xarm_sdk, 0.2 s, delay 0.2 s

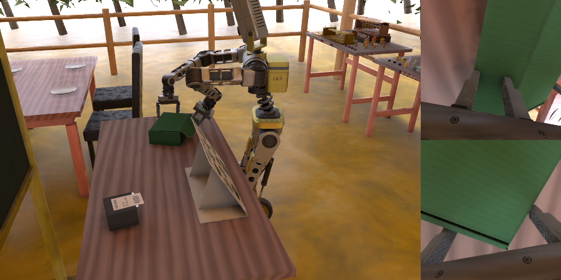R 546 -50 71, 5 15 -99, 84 53 13, 110. L 377 44 69, 56 -7 -82, 82 -9 57, 35. Base. Camera 160 1927 906, 6 -89 -45, -100 -6 -2
right.set_servo_cartesian([546.1, -50.3, 71.0, 172.7, -5.8, 122.7])
right.set_gripper_position(850)
left.set_servo_cartesian([376.8, 44.4, 69.2, 145.4, 0.1, 83.5])
left.set_gripper_position(268)
base.move(0.0, 0.0, 0.0)

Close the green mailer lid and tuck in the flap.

right.set_servo_cartesian([541.5, -48.0, 70.2, 173.1, -6.1, 123.8])
left.set_servo_cartesian([400.3, 43.2, 117.2, 146.8, 0.3, 83.6])
base.move(-0.2, 0.0, 0.0)
